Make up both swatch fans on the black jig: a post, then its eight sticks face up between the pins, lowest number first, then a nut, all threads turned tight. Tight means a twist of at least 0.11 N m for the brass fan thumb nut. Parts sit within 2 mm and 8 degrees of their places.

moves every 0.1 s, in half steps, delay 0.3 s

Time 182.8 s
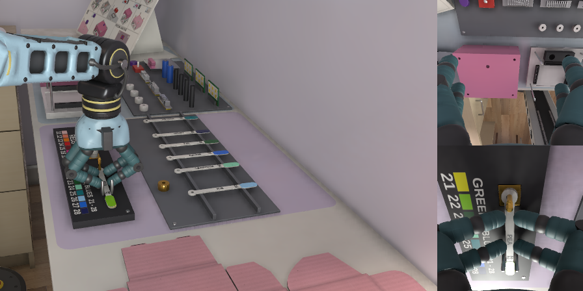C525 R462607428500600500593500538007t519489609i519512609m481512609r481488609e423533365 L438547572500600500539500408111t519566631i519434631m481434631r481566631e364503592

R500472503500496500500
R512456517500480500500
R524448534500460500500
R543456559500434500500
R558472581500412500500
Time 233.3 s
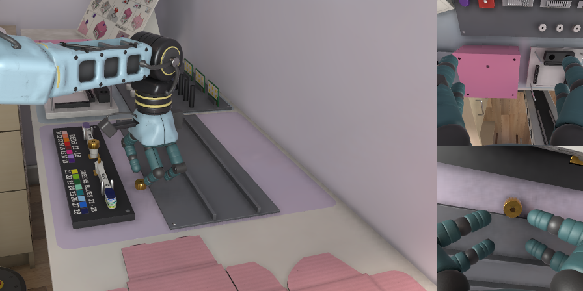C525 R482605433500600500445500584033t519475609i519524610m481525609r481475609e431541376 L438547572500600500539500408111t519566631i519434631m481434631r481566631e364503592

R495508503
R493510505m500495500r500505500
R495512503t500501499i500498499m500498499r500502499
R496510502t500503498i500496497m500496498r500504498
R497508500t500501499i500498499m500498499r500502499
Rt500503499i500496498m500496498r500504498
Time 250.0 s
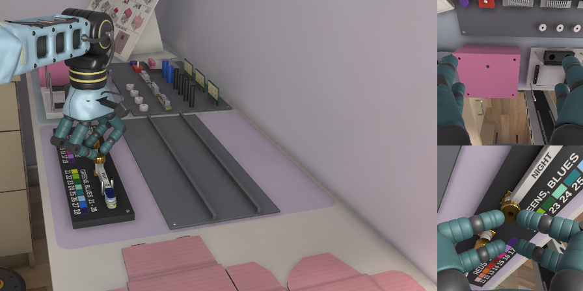C525 R454599439500600500447500415010t519488609i519514609m481511609r481489609e427535369 L437547573500600500539500408111t519566631i519434631m481434631r481566631e364503592

Rt500501500i500499500m500500499r500500499
Rt500502499i500496499m500498498r500502498
R498500499500502500500t500503498i500496498m500498497r500502497
R497500500500506500500i500495498m500497498r500503498
R500502503500518500500i500495498m500497498r500504498
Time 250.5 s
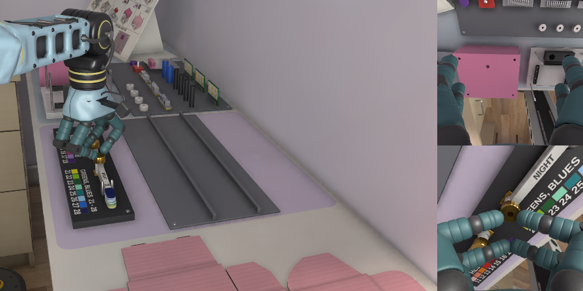C525 R454600439500600500449500414011t519487609i519514609m481507609r481493609e426535369 L438547573500600500539500408111t519566631i519434631m481434631r481566631e364503592

R502502504500532500500t500503498i500495497m500496497r500504497
R505502507500554500500t500504498i500494497r500504497
R507502508500574500500m500495497r500504497
R511502509500596500500
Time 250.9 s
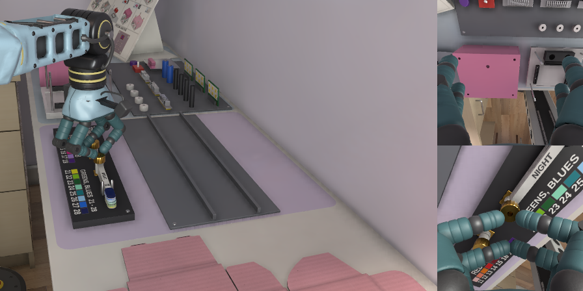C525 R454600440500600500443500418010t519487608i519513608m481506608r481494608e427536369 L438547572500600500539500408111t519566631i519434631m481434631r481566631e364503592

R514502508500608500500
R517500508501616498500
R518500504501620498500
R519502502501622498500
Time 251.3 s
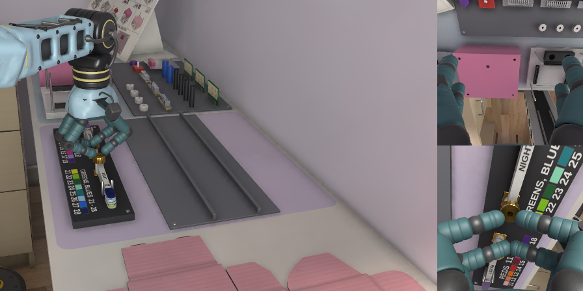C525 R456600441500600499413500451010t519487609i519513608m481506608r481494608e427538371 L438547573500600500539500408111t519566631i519434631m481434631r481566631e364503592

R520502498501622498500
R518502494500622500500
R517502491501622498500
R516502487501622498500
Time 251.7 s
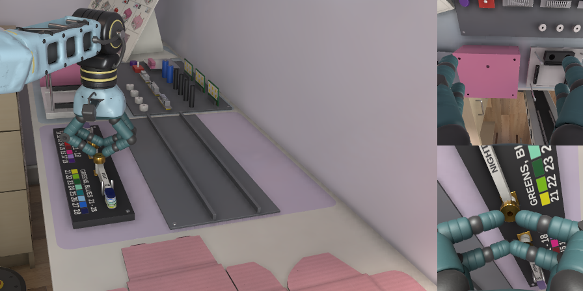C525 R460600442500600499402500521010t519487609i519513608m481506608r481494608e428541372 L438547573500600500539500408111t519566631i519434631m481434631r481566631e364503592

R514502486501622498500
R511502483501622498500
R508502481500622500500
R505502478500622500500
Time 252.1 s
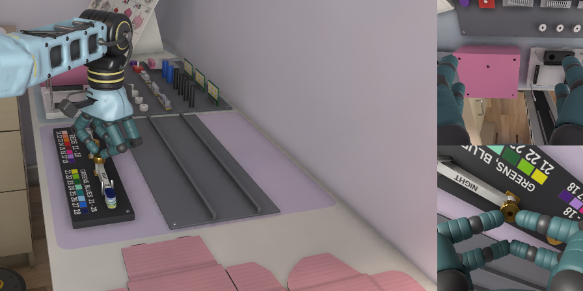C525 R462600440500600500429500571010t519487609i519513608m481506608r481494608e427542372 L438547573500600500539500408111t519566631i519434631m481434631r481566631e364503592

R502502478500622500500e491492488
R497502478501622498500
R495502478501622498500
R491502480501622498500
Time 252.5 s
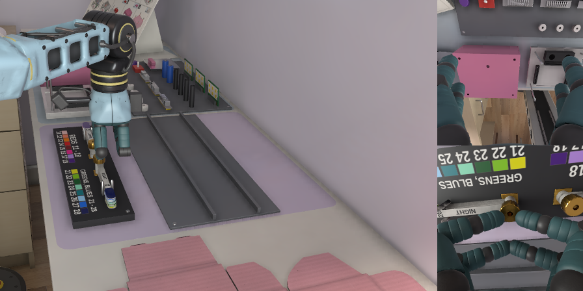C525 R463600437500600500487500599010t519487609i519513608m481506608r481494608e426542371 L438548573500600500539500408111t519566631i519434631m481434631r481566631e364503592

R488502480500622500500
R485502483500622500500
R482502484498622499500
R480502487498622499500
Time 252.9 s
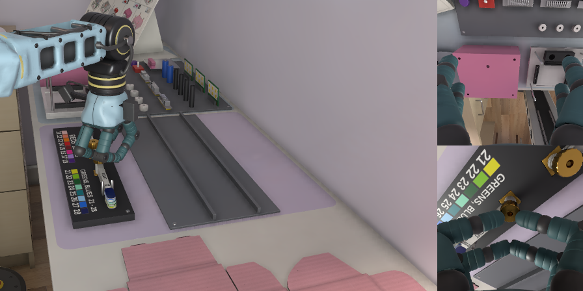C525 R462600434500600500557500582010t519487609i519513608m481506608r481494608e424540368 L438547572500600500539500408111t519566631i519434631m481434631r481566631e364503592

R479502491500622500500
R478502493500622500500
R477502497500622500500
R477502500500622500500
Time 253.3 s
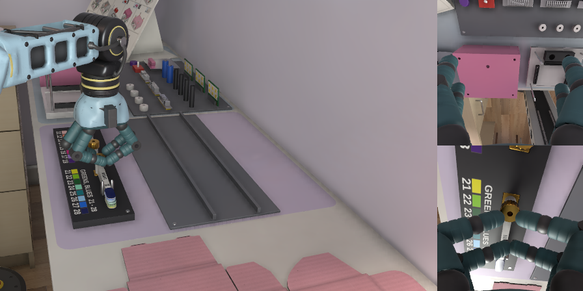C525 R460600432500600500592500538010t519487609i519513608m481506608r481494608e422539366 L438547572500600500539500408111t519566631i519434631m481434631r481566631e364503592

R476502504500622500500
R478502508500622500500
R480502509500622500500
R482502514500620500500
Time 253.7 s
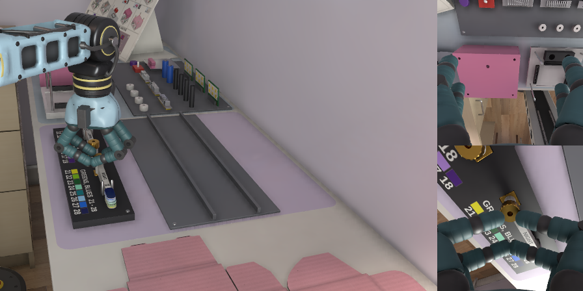C525 R457600432500600500596500474010t519487609i519513608m481506608r481494608e420539365 L438547572500600500539500408111t519566631i519434631m481434631r481566631e364503592

R483502515500620500500
R486502517500622500500
R491502518500620500500
R494502518500616500500
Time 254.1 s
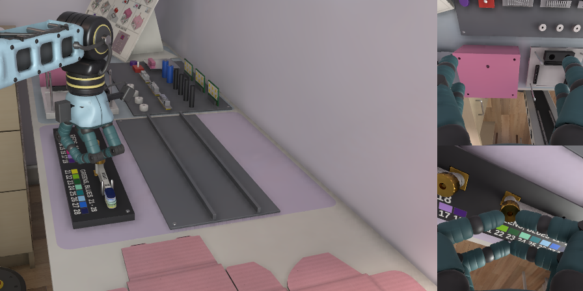C525 R455600434500600500561500421010t519487609i519513608m481506608r481494608e419542366 L438547572500600500539500408111t519566631i519434631m481434631r481566631e364503592

R496502518500606500500
R499502514500588500500
R499502512500566500500
R499502507500542500500
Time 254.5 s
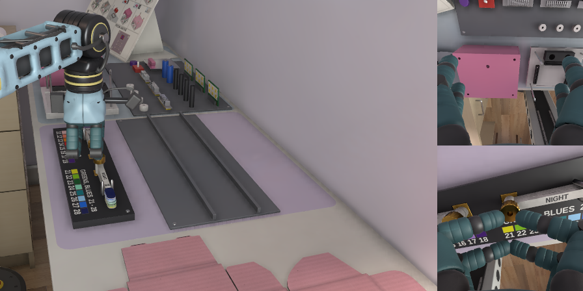C525 R454600437500600500497500400010t519487609i519513609m481506608r481494608e418548369 L438547573500600500539500408111t519566631i519434631m481434631r481566631e364503592

hold
hold
hold
hold
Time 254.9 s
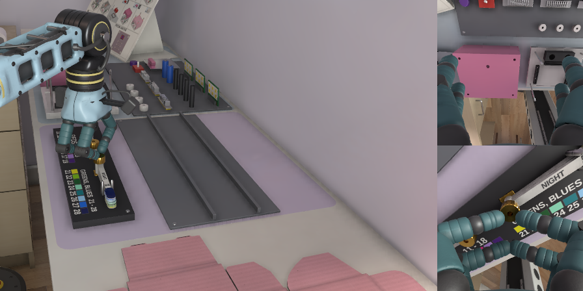C525 R454600438500600500474500403010t519487609i519513609m481506608r481494608e417552371 L438547572500600500539500408111t519566631i519434631m481434631r481566631e364503592

hold
R498500499
hold
hold
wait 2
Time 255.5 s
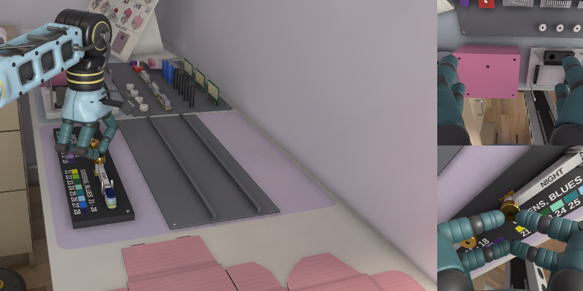C525 R454600438500600500473500404010t519487609i519513609m481506608r481494608e417552371 L438547572500600500539500408111t519566631i519434631m481434631r481566631e364503592

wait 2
Rm500496497r500503497
Rt500503498i500495497m500498498r500502498
Rt500501499i500499499m500500499r500500499
Rt500499500i500501500m500503500r500498500
Rt500496500i500504500m500505500r500495500
R497500500t500494500i500506500m500507500r500493500
Ri500507501m500510501r500490501
Rt500498500i500502500
hold
R498500499500496500500i500499500
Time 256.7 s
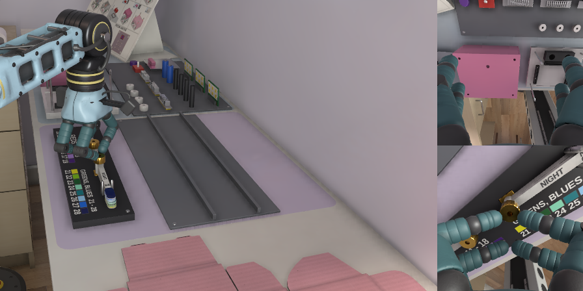C525 R454600438500600500473500404018t519483609i519517609m481511608r481488608e417552371 L438547572500600500539500408111t519566631i519434631m481434631r481566631e364503592

R498500496500482500500
R498500493500460500500
R497500488500430500500
R499498482500402500500
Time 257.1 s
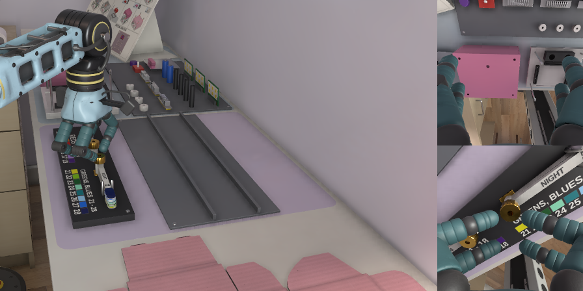C525 R454600438500600500474500403020t519482609i519518609m481518609r481482609e417552371 L438547572500600500539500408111t519566631i519434631m481434631r481566631e364503592

R502498478500376500500
R506498477500360500500
R510498477499352502500
R513498480499348502500
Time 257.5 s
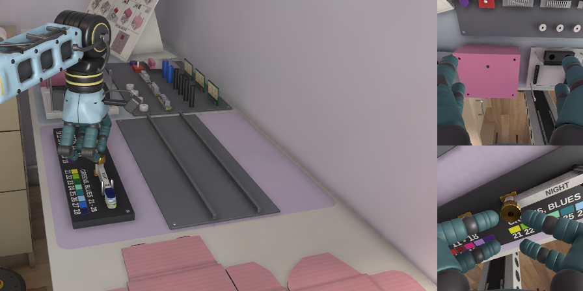C525 R454600436500600500521500402020t519482609i519518609m481518609r481482609e418547368 L438547572500600500539500408111t519566631i519434631m481434631r481566631e364503592

R520498485500346500500
R521498489500346500500
R523500493500344500500
R522500497500344500500
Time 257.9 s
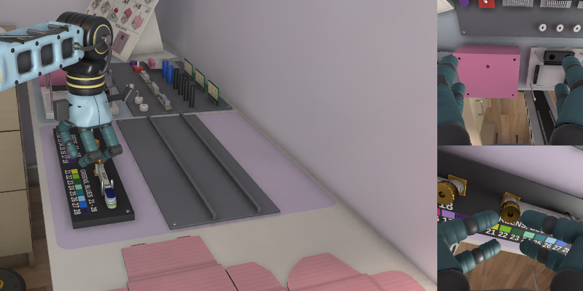C525 R455600433500600500579500439020t519482609i519518609m481518609r481482609e420541366 L438547572500600500539500408111t519566631i519434631m481434631r481566631e364503592

R522498505500344500500
R521498509500346500500
R517498514500346500500
R515498517500346500500
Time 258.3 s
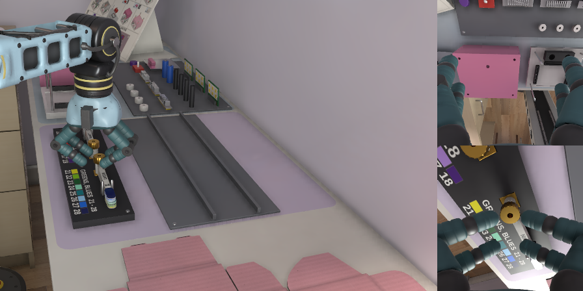C525 R459600432500600500598500518020t519482609i519518609m481518609r481482609e421539366 L438547572500600500539500408111t519566631i519434631m481434631r481566631e364503592

R511498521500344500500
R507498523500344500500
R501500524498344499500
R497498523498346499500
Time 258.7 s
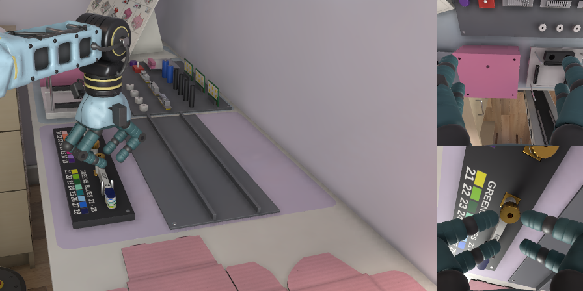C525 R462600434500600500553500585020t519482609i519518609m481518609r481482609e424540369 L438547572500600500539500408111t519566631i519434631m481434631r481566631e364503592

R493498522500346500500
R485498522499346502500
R482500519499344502500
R479500514500344500500
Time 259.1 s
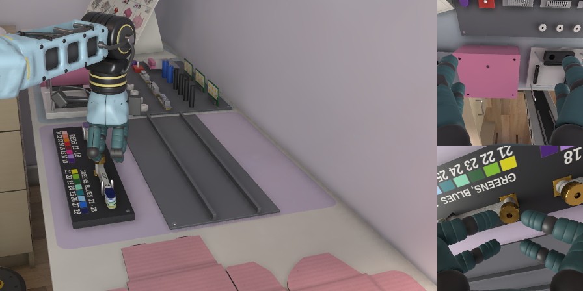C525 R463600438500600500462500592020t519482609i519518609m481518609r481482609e426541371 L438547572500600500539500408111t519566631i519434631m481434631r481566631e364503592

R477500510500344500500
R475498506500346500500
R474498500500346500500
R475498496500348500500
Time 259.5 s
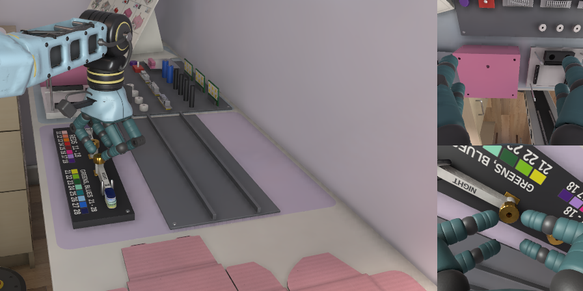C525 R460600441500600500410500543020t519482609i519518609m481518609r481482609e428541372 L438547573500600500539500408111t519566631i519434631m481434631r481566631e364503592

R476500491500354500500
R480500490499366502500t500504500i500495500m500495500r500505500
R484500488499392502500
R489498491500420500500t500505500
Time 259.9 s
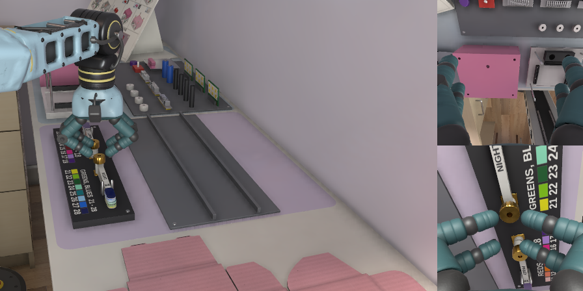C525 R456600441500600500412500453020t519482609i519518609m481518609r481482609e427538370 L438547572500600500539500408111t519566631i519434631m481434631r481566631e364503592

R492498494500450500500t500504500i500495500m500495500r500505500
Rt500504500i500495500m500495500r500505500
Rt500499500i500501500m500495500
Rt500499500m500495500r500505500
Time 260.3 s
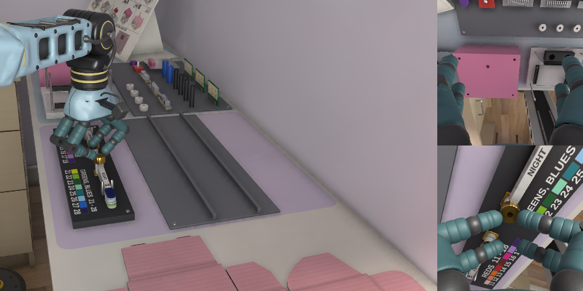C525 R455600440500600500443500418011t519486609i519514609m481514609r481486609e427536369 L438547572500600500539500408111t519566631i519434631m481434631r481566631e364503592

Rm500495501r500505501
Rm500496500
Rt500501500i500498499m500499499r500500499
Rt500503499i500495498m500497497r500503497
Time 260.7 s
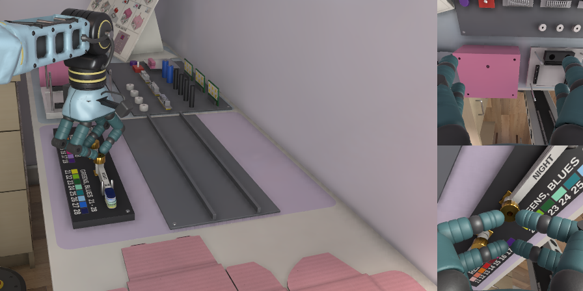C525 R454600439500600499449500414011t519487609i519513609m481508609r481491609e427535369 L438548572500600500539500408111t519566631i519434631m481434631r481566631e364503592

Rt500504498i500493496m500495495r500505495
R498500499500502500500t500504497i500493496
R500502500500504500500m500495496r500505496
R499502502500514500500
R500502503500526500500t500504498
R503502505500548500500
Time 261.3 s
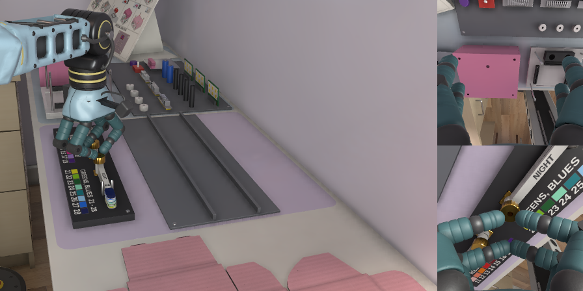C525 R454600439500600500449500414009t519488608i519513609m481506608r481494608e427535369 L438547572500600500539500408111t519566631i519434631m481434631r481566631e364503592

R507502508500568500500
R510502510500590500500
R513502510501606498500
R517502508501616498500
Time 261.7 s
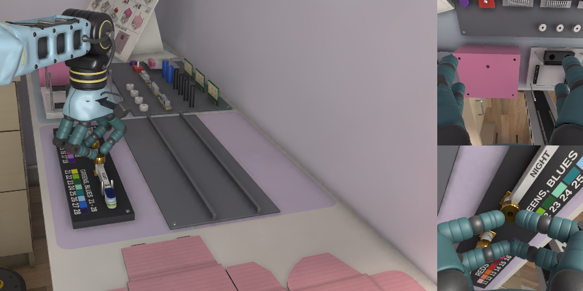C525 R455600440500600499436500423009t519487608i519513609m481505608r481494608e427537370 L438547573500600500539500408111t519566631i519434631m481434631r481566631e364503592

R518502504501620498500
R519502502501622498500
R518502499501622498500
R518502496501622498500
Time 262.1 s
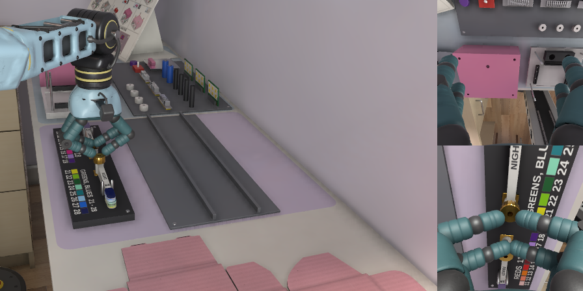C525 R457600441500600499405500468009t519487609i519513608m481505608r481494608e428539371 L438547572500600500539500408111t519566631i519434631m481434631r481566631e364503592

R516502492502622501500
R516502490502622501500
R514502486501622498500
R512502484501622498500
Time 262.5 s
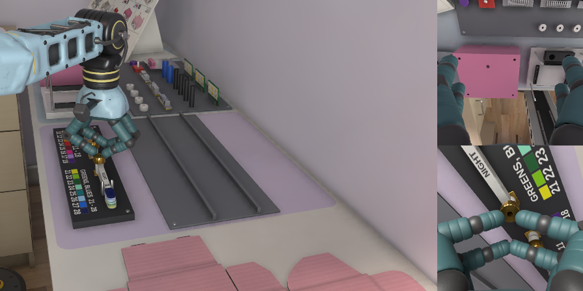C525 R460600441500600499405501532009t519487609i519513608m481505608r481494608e428541372 L438547573500600500539500408111t519566631i519434631m481434631r481566631e364503592

R509502482501622498500
R506502479500622500500
R503502480500622500500
R499502479500622500500
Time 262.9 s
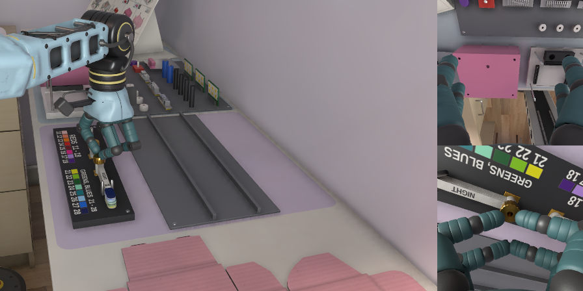C525 R463600439500600500444500583009t519487609i519513609m481505608r481494608e427542372 L438547572500600500539500408111t519566631i519434631m481434631r481566631e364503592

R496502479498622499500e490490487
R493502479500622497500e488488486
R491502480500622497500
R486502482501622498500
